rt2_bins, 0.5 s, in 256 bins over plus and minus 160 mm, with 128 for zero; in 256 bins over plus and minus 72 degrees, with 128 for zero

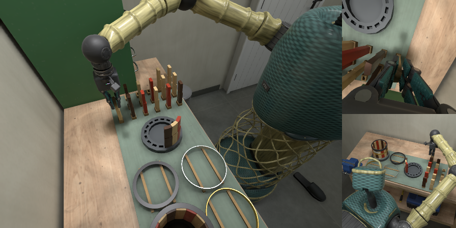R 880 53 156, 1 0 -100, 95 30 1, 13. Base. Camera 691 562 653, -6 -65 -76, -100 8 1

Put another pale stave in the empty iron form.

0 103 151 174 128 128 91 239 128 128 128
